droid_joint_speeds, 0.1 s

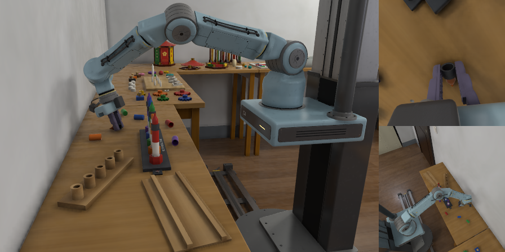R joints -13 70 -36 66 -112 -91 26, 651 -17 17, -31 15 -94, 45 90 0, 20. Torso joints 492. Base. Camera 595 1098 361, -16 -94 -30, -99 17 0

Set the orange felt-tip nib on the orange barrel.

[-0.01, -0.11, -0.01, 0.03, -0.02, -0.08, 0.05, 1.00, 0.001, 0.000, 0.000, 0.00]
